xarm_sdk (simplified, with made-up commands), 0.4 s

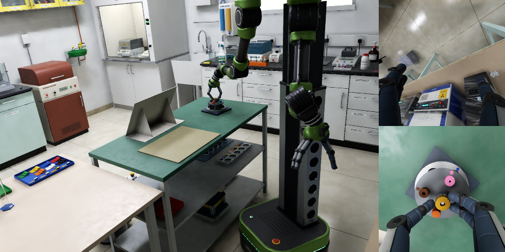R 54 -758 108, -1 1 -100, -88 48 2, 25, tips 0 -22 145, 12 20 146, -12 21 147. L 372 634 267, 25 28 -93, -95 23 -19, 126, tips 0 75 145, 12 -74 147, -12 -74 147. Base. Camera 1111 1389 848, -33 -87 -37, -92 39 -9
right.set_servo_cartesian([54.2, -757.8, 107.8, 179.1, 0.0, -118.7])
right.set_gripper_position(169)
right.move_thumb(0.0, -22.0, 144.5)
right.move_index(11.5, 19.9, 145.9)
right.move_middle(-11.5, 20.6, 146.5)
left.set_servo_cartesian([371.8, 633.6, 266.8, -168.4, 18.9, -100.0])
left.set_gripper_position(850)
left.move_thumb(0.0, 75.2, 145.4)
left.move_index(11.5, -74.1, 146.5)
left.move_middle(-11.5, -74.1, 146.5)
base.move(0.0, 0.0, 0.0)

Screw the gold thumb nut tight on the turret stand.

right.set_servo_cartesian([54.6, -757.2, 108.0, 179.8, 0.3, -66.5])
right.set_gripper_position(194)
right.move_thumb(0.0, -23.0, 145.5)
right.move_index(11.5, 23.2, 147.0)
right.move_middle(-11.5, 22.2, 146.5)
left.set_servo_cartesian([371.8, 633.5, 266.9, -168.4, 18.8, -100.0])
base.move(0.0, -0.2, 0.0)
